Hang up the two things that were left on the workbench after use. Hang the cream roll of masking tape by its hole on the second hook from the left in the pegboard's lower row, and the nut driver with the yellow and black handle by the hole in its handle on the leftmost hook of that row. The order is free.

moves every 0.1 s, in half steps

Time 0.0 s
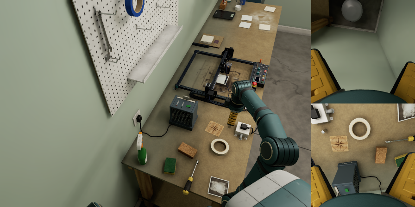C548 R583736433500600500459500409087e592679350 L449703290500600500459500409087e509680236

R500500500500500500461
R498516500
R496544498
R492572498
R490590498
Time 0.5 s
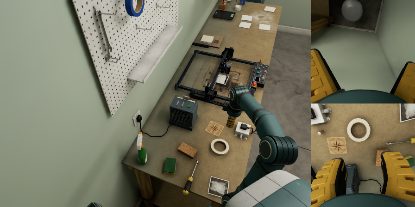C548 R581747433500600500459500409050e592679351 L449703290500600500459500409087e509680236

R490600496
R490604496
R488608496
R488604496
R490604496
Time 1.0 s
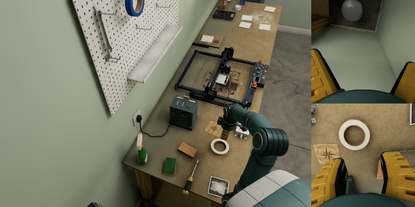C548 R579775432500600500458500409049e589681360 L449703291500600500459500409087e509680236

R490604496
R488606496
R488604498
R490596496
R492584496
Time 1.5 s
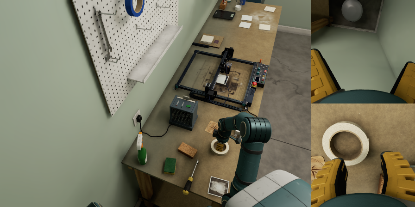C548 R576803431500600500458500409049e582687377 L449703291500600500459500409087e509680236

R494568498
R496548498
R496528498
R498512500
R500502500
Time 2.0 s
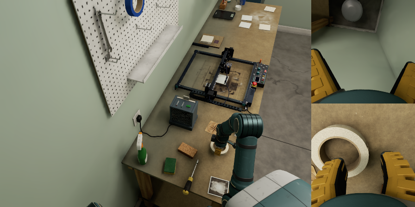C548 R575812431500600500458500409049e579692386 L449703290500600500459500409087e509680236

hold
hold
hold
R484510510500500500488
R466522519
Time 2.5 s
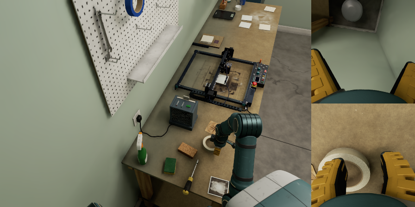C548 R573813432500600500458500409049e578692387 L450703290500600500459500409087e509680236

R457530523
R462532521
R474534513
R484536508
R494534504
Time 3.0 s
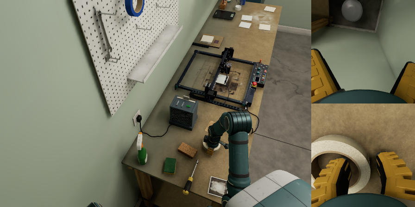C548 R565822436500600500458500409039e572699395 L449703290500600500459500409087e509680236

R498530500
R502518500
hold
R500500500
R500498498500500500461
hold
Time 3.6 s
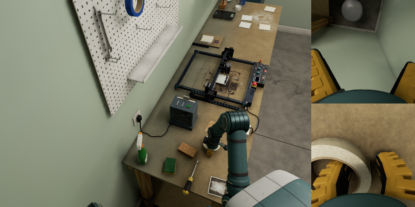C548 R565826436500600500459500409039e571701398 L449703290500600500459500409087e509680236

R500500500
hold
hold
hold
hold
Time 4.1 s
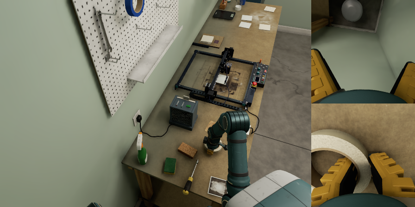C548 R565825436500600500458500409014e571701398 L449703290500600500459500409087e509680236

hold
R500500500 L500496500
R500488500e504488502 L500486500e500486500
R500472500e504470502 L500470502e500468500
R500456500e502456500 L500456500e500456500
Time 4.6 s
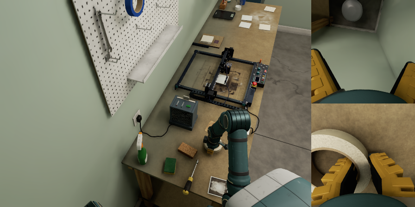C548 R565822436500600500458500409013e572698398 L449700291500600500459500409087e509677237

R500446500e502450494 L500448498e498456502
R500446500e502450492 L500448500e498456502
R500452500e500454496 L500454500e500458502
R500460500e500460500 L500460500e500460500
R500460500e500460500 L500460500e500460500
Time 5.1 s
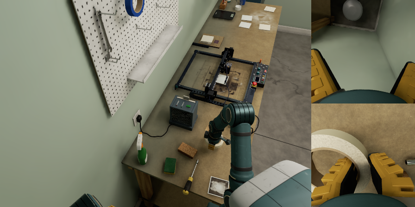C548 R565810436500600500459500409013e572686397 L449688290500600500459500409087e509665237

R500460500e500460500 L500460500e500460500
R500460500e500460500 L500460500e500458500
R500462500e498462502 L500464500e500460498
R500470500e496466506 L500472500e502460496
R500484500e498478508 L500484500e502470496
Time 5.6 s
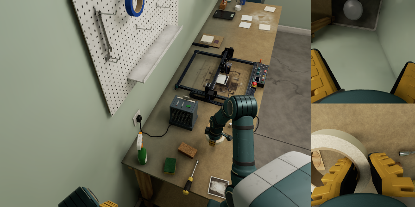C548 R565799436500600500459500409013e572675397 L449677290500600500459500409087e509655237

hold
L500500500
hold
hold
R488474504504500506500
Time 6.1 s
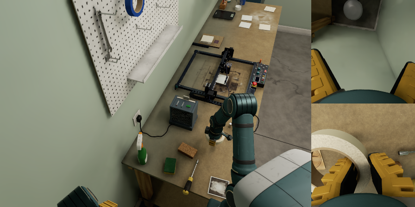C548 R565799436500600500459500409013e572675398 L449676290500600500459500409087e509653236

R476450509508500512500
R466428513510500518500
R460416517509500524500
R454404521511500526500
R452402521511500526500
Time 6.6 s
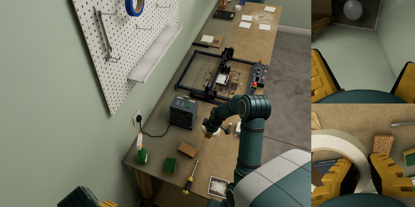C548 R556780440482598508458500409013e579665386 L449676290500600500459500409087e509653236

R450402521513500526500
R452402521513498528500
R452400521513500528500
R452404521511500526500
R450400521511500526500
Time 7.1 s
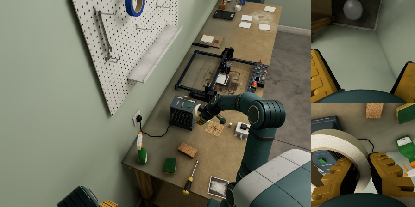C548 R543753445459589519458500409013e583657372 L449676290500600500459500409087e509653236

R452402521513500526500
R452402521513500528500
R452404519511500528500
R452404521513500526500
R452402521513500526500
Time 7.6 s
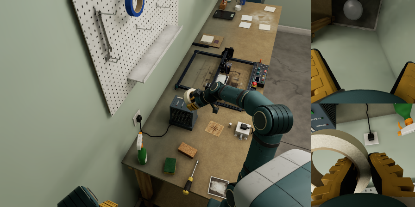C548 R529727450439574528458500409013e584654365 L449676291500600500459500409087e509653236

R452400521513500528500
R454404521513500526500
R454404521513500526500
R452400521513500528500
R452402519513500528500
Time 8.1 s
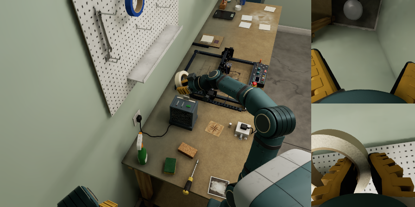C548 R516700456423552535459500409013e584654363 L449676291500600500459500409087e509653236

R452402519513500526500
R452404519511500526500
R452400521511500528500
R452402521513500528500
R452402521513500526500
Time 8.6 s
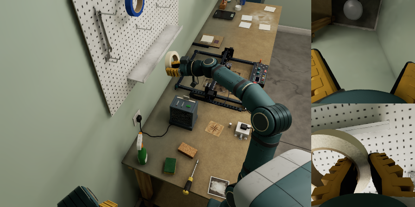C548 R503674461412527540459500409013e583654366 L449676291500600500459500409087e509653236

R454404519513500526500
R456408517513500526500
R462420515511502522500
R468434513508502518500
R478454509506500514500
